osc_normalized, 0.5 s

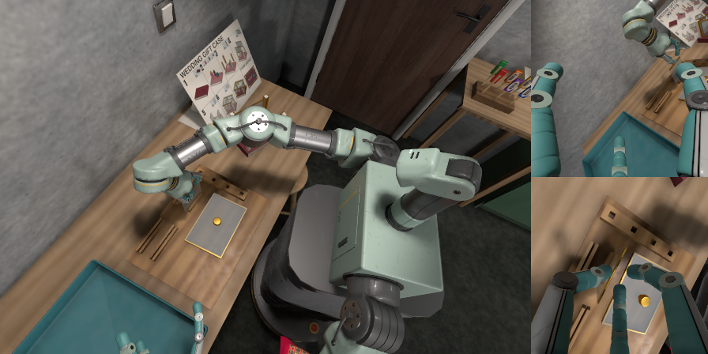R 567 -51 138, -13 -41 -91, -98 22 4, 22, tips 0 -19 147, 17 10 146, -16 10 146. L 458 339 321, 68 -73 -7, -73 -68 -10, 142, tips 0 82 147, 71 -41 147, -71 -41 147. Camera 332 302 928, 1 -50 -86, -96 -24 13

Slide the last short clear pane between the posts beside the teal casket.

[0.002, 0.004, -0.015, -0.001, -0.002, -0.004, 0.68, 0.000, 0.000, 0.000, 0.000, 0.000, 0.000, 0.000, 0.000, 0.000, 0.000, -0.004, 0.001, 0.000, 0.000, 0.000, -1.00, 0.000, 0.000, 0.000, 0.000, 0.000, 0.000, 0.000, 0.000, 0.000]
